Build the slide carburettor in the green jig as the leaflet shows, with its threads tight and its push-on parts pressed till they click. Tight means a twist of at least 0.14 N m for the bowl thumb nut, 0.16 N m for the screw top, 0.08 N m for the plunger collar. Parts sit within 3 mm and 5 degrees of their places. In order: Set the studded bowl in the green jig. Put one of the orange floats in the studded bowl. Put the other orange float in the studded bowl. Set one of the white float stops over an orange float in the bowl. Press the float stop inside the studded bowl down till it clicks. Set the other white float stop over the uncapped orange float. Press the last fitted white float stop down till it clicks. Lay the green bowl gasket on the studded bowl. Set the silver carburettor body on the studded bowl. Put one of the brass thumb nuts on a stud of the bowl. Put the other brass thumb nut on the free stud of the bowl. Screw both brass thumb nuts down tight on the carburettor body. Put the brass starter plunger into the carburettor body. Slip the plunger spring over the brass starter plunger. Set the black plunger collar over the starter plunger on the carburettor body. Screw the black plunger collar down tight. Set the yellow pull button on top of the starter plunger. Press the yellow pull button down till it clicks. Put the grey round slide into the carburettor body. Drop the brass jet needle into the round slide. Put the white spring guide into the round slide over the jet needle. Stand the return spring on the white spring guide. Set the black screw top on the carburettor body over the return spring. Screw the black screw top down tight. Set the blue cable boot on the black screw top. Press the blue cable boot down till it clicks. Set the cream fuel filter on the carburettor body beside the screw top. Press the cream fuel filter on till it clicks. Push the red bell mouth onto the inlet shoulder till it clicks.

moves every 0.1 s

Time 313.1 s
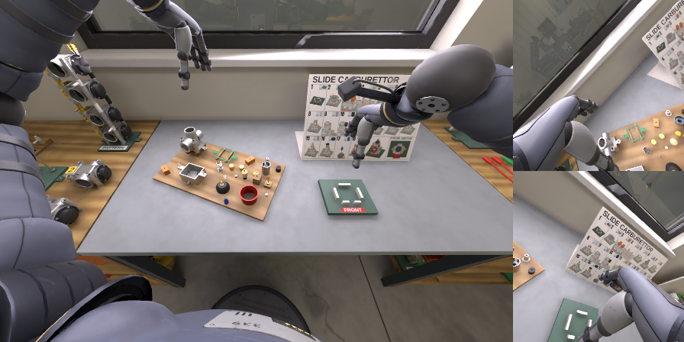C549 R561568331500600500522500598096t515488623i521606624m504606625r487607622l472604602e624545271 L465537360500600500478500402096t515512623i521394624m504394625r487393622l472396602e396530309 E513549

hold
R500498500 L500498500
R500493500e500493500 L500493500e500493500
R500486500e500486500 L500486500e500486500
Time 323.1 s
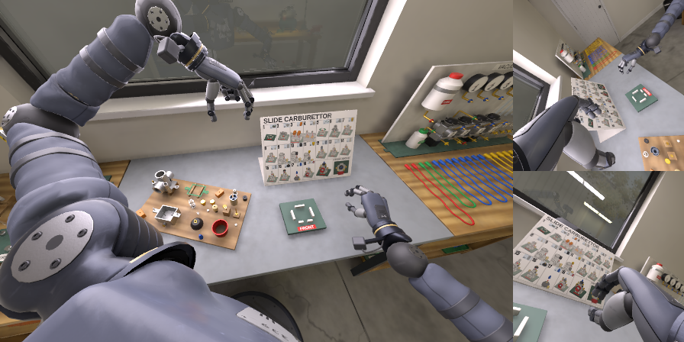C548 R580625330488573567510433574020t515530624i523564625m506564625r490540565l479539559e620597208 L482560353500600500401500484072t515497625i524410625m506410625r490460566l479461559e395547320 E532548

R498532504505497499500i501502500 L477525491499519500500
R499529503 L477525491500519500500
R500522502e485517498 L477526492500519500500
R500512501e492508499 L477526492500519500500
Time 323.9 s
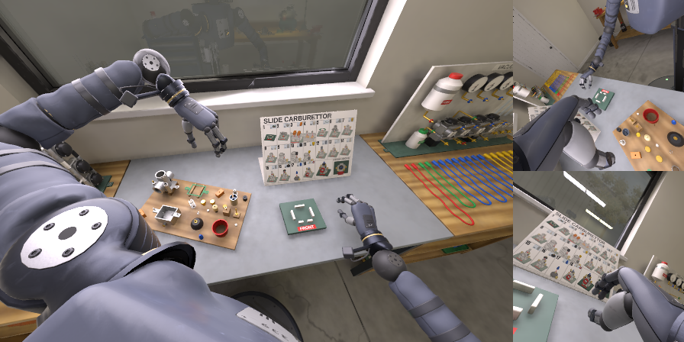C548 R580638331486570570508430571023t515528625i524566625m506565625r490540566l479540559e610609205 L464580346500600500407500536072t515497625i524410625m506410625r490460566l479461559e386549307 E532548

L476526492500519500500
L477525492500519500500
L477525491500519500500
L477526491500520500500r500500501
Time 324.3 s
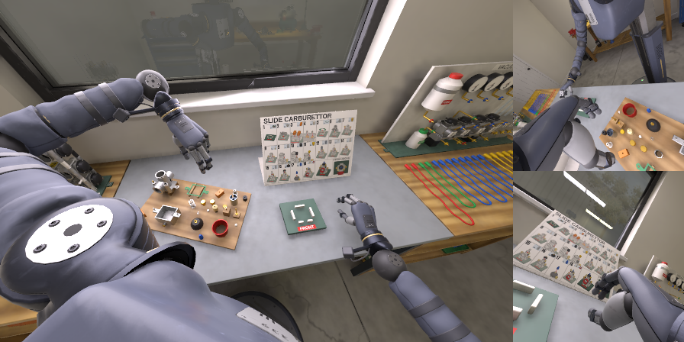C548 R580638331486570570508430571023t515528625i524566625m506565625r490540566l479540559e610609205 L453593342500600500422500563072t515497625i524410625m506410625r490460566l479461559e384548303 E532548

L477526491500520500500
L477525491500519501500
L477525491500519501500
L477525492500519500500e498503499
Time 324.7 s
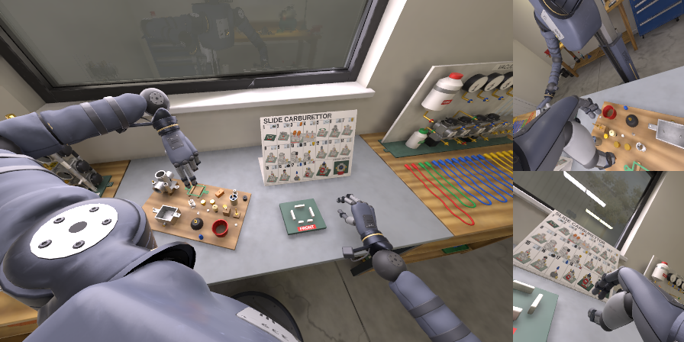C548 R580638331486570570508430571023t515528625i524566625m506565625r490540566l479540559e610609205 L444603339500600500441500581072t515497625i524410625m506410625r490460566l479460559e383548302 E532548

L477526492500519500500
L478525491500519500500
L477526491500519500500
L477525491500519500500
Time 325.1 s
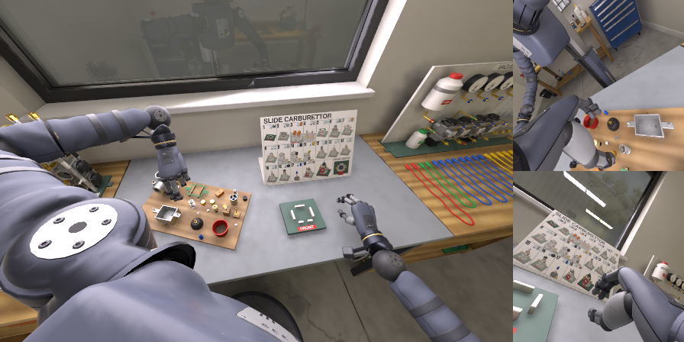C548 R580638331486570570508430571023t515528625i524566625m506565625r490540566l479540559e610609205 L433615335501600500469500595072t515497625i524410625m506410625r490460566l479460559e382548301 E532548

L477525491500519501500
L477525491500520501500
L477526491500520500500
L479524492500518500500
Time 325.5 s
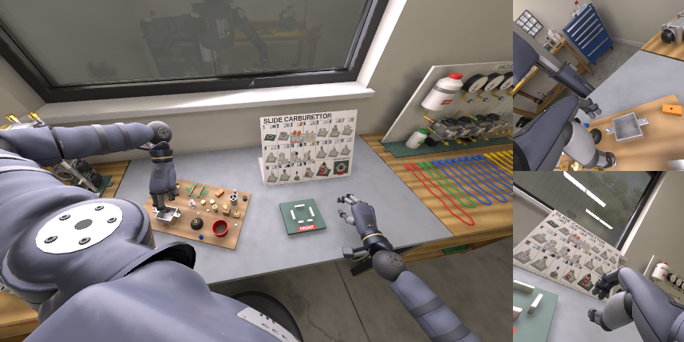C548 R580638331486570570508430571023t515528625i524566625m506565625r490540566l479540559e610609205 L423626331500600499497501600072t515497625i524410625m506410625r490460566l479460559e382548301 E532548

L480521492501516500500
L484518493501514500500
L487514495500511500500
L492510497500507500500
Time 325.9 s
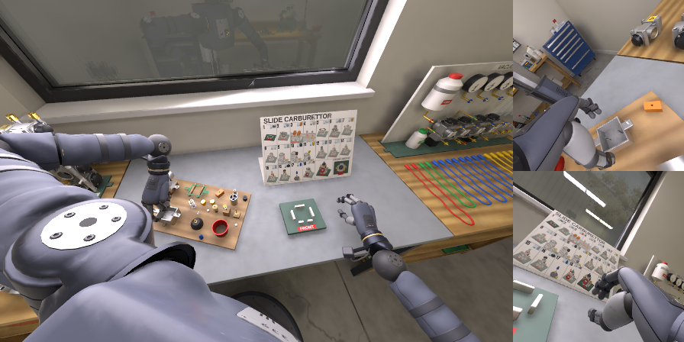C548 R580638331486570570508430571023t515528625i524566625m506565625r490540566l479540559e610609205 L416633328500600500517500599072t515497625i524410625m506410625r490460566l479460559e382547300 E532548

L496504499
hold
hold
hold
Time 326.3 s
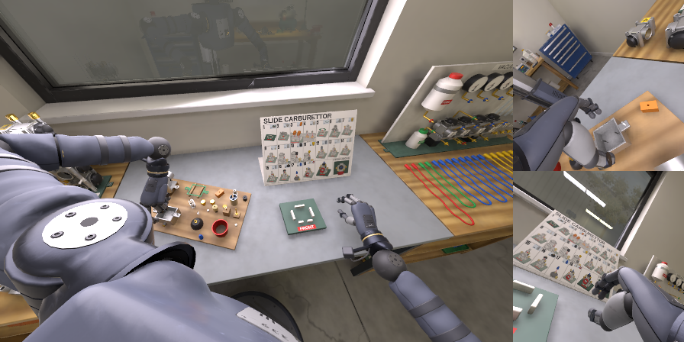C548 R580638331486570570508430571023t515528625i524566625m506565625r490540566l479540559e610609205 L415635328500600500521500598072t515497625i524410625m506410625r490460566l479460559e382547300 E532548

L504505500
L506511501500501500500
L505517501
L502520500
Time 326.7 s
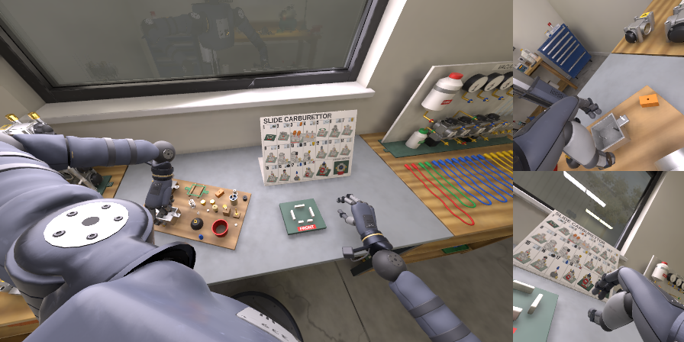C548 R580638331486570570508430571023t515528625i524566625m506565625r490540566l479540559e609609205 L416641328500600500522500598072t515497625i524410625m506410625r490460566l479460559e383549303 E532548

L500518499
L500513500
L500507500
hold
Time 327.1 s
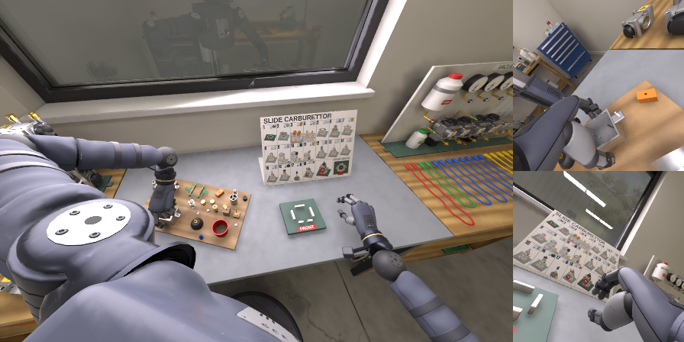C548 R580638331486570570508430571023t515528625i524566625m506565625r490540566l479540559e610609205 L416645328500600500521500598072t515497625i524410625m506410625r490460566l479460559e385550306 E532548

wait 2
Lt500496500i500505500m500505500
hold
Lt500496500i500505500m500505500
Lt500496500i500505500m501505500
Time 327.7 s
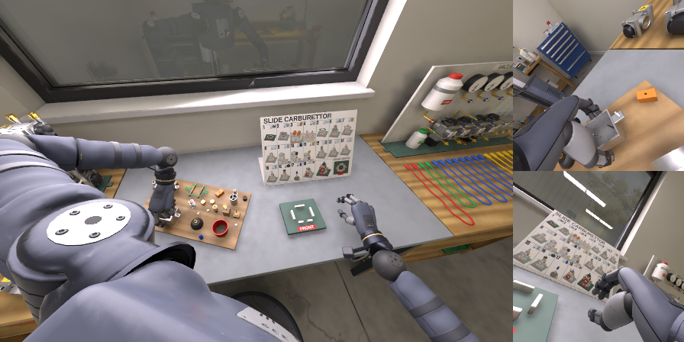C548 R580638331486570570508430571023t515528625i524566625m506565625r490540566l479540559e610609205 L416645328500600500522500598064t515493625i524415625m506415625r490460566l479460559e385550306 E532548

Lt500496500i500505500m501505500
Lt500496500i500505500m500505500
Lt500496500i500505500m500505500
Lt500496500i500505500m500505500
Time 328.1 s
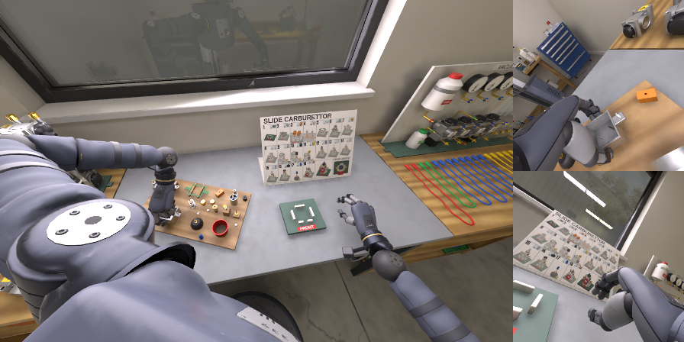C548 R580638331486570570508430571023t515528625i524566625m506565625r490540566l479540559e610609205 L416645328500600500522500598054t515489625i524420626m506420625r490460566l479460559e385550306 E532548

Lt500501500i500501500m500501500
Lt500492499i499503499m500503499r500500499
Lt501483498i499507499m500506498r500500497l500500497
Lt501476497i499510499m499510498
Lt501478497i499510499m499510498r500500497
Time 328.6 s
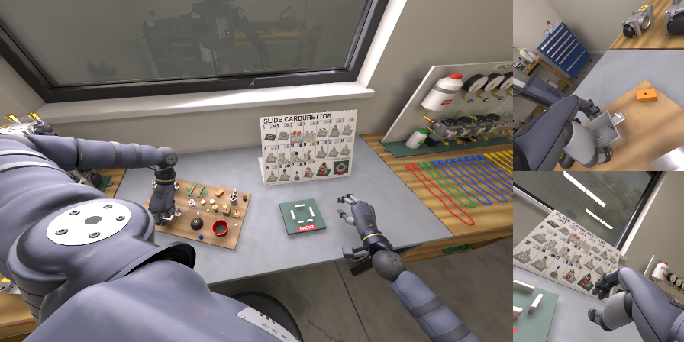C548 R580638331486570570508430571023t515528625i524566625m506565625r490540566l479540559e610609205 L416645328500600500521500598051t515487624i524421625m506421625r490460564l479460557e385550306 E532548

Lt501477496i499513498m499512497r500500497l501499498
Lm500512497r500500497l501499498
Lr500500497l501499498
hold
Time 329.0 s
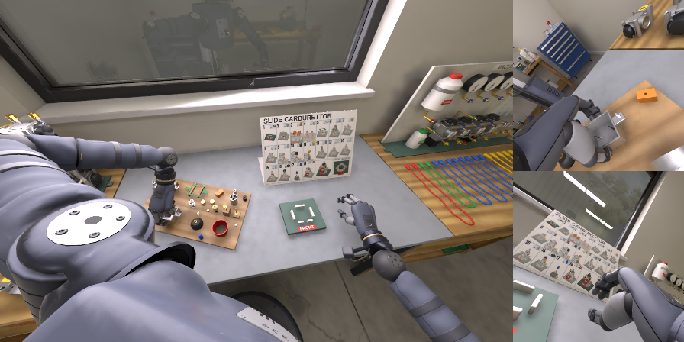C548 R580638331486570570508430571023t515528625i524566625m506565625r490540566l479540559e610609205 L416645328500600500522500598050t515487624i524422625m506422625r490460560l479459554e385550306 E532548

L500494499r500499497l500500498
L500486499
L506477497
L515472491500499501500r500499498l500499498
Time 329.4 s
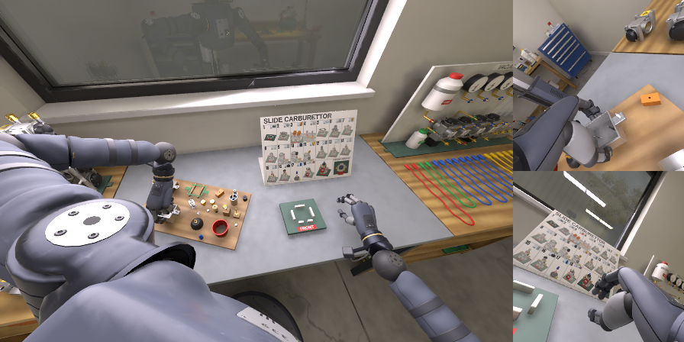C548 R580638331486570570508430571023t515528625i524566625m506565625r490540566l479540559e610609205 L418639327500600500521500598050t515487624i524422625m506422625r490459558l479459553e384549303 E532548

L527475485500498501500
L539485479500496500500
L548494474499496500500t502477496r499499499
L550497472499496500500
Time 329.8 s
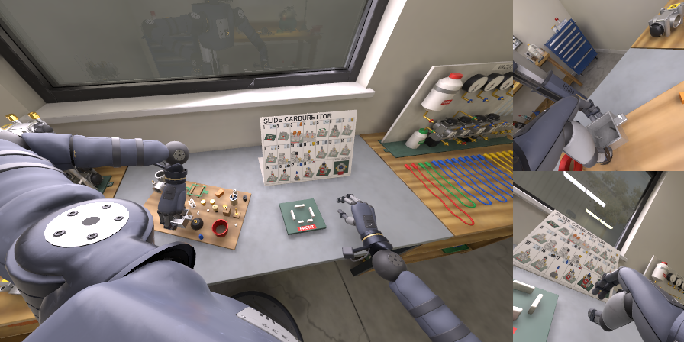C548 R580638331486570570508430571023t515528625i524566625m506565625r490540566l479540559e610609205 L435633318499600500517500599050t515487624i524422625m506422625r490458556l478458551e384549305 E532548

L550498472500495499500
L550498472500495499500
L550497473500496499500
L551497476500496499500e525515531
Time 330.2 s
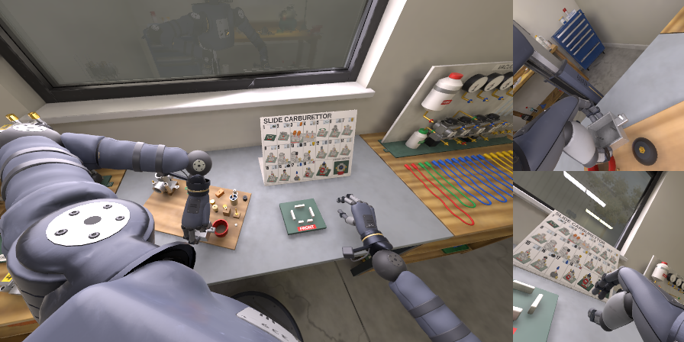C548 R580638331486570570508430571023t515528625i524566625m506565625r490540566l479540559e610609205 L456632306500600501510499599050t515487624i524422625m506422625r490458556l478458551e391555314 E532548

L553497480499495500500e532515535
L555497485499495500500
L556497490500495499500
L556497497500495499500
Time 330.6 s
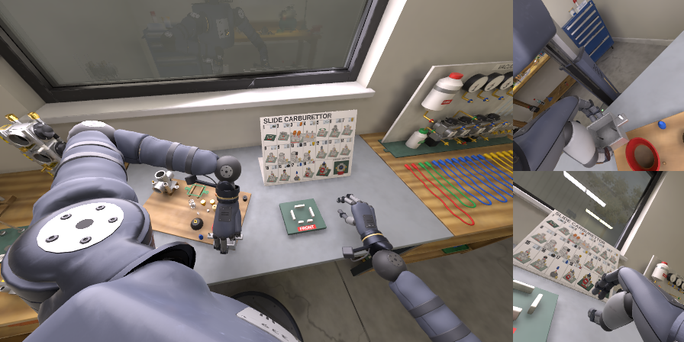C548 R580638331486570570508430571023t515528625i524566625m506565625r490540566l479540559e610609205 L480631301500600500503500600050t515487624i524422625m506422625r490458556l478458551e407562329 E532548

L556497504500495499500
L556497511500495499500e549509524
L554497517500495499500e547504520
L552497522500495500500
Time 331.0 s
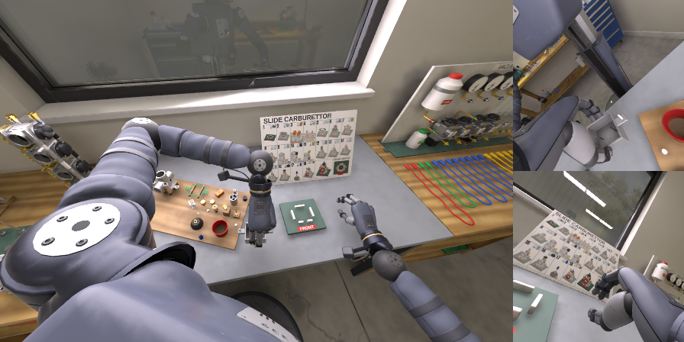C548 R580638331486570570508430571023t515528625i524566625m506565625r490540566l479540559e609609205 L503630306500600500496500600050t515487624i524422625m506422625r490458556l478458551e428566340 E532548

L550497526500496500500
L549497528501496499500
L549497529501496499500
L548497529501496499500e543500505
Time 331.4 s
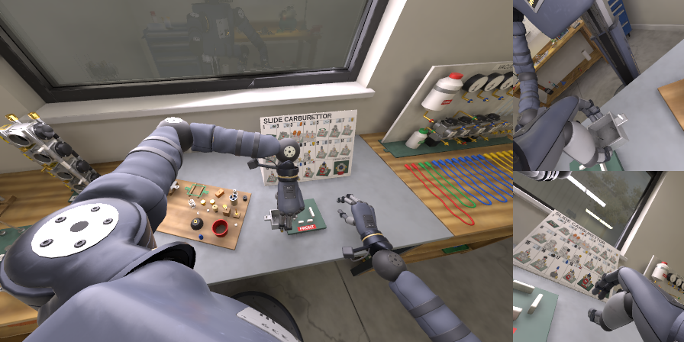C548 R580638331487570570508430571023t515528625i524566625m506565625r490540566l479540559e610609205 L522629316500600500491500600050t515487624i524422625m506422625r490458556l478458551e446568344 E532548

L548498528500495499500e544498503
L547499528500495500500
L540506523501496500500
L527518516501498499500
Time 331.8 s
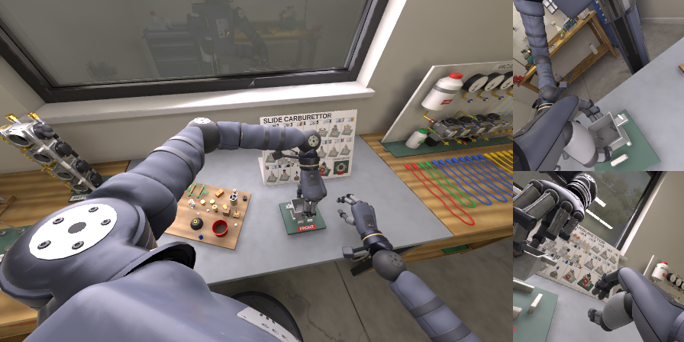C548 R580638331486570570508430571023t515528625i524566625m506565625r490540566l479540559e609609205 L542630329500600500484500599050t515487624i524422625m506422625r490458556l478458551e464569344 E532548

L514524509
L504522504
L500514501
hold
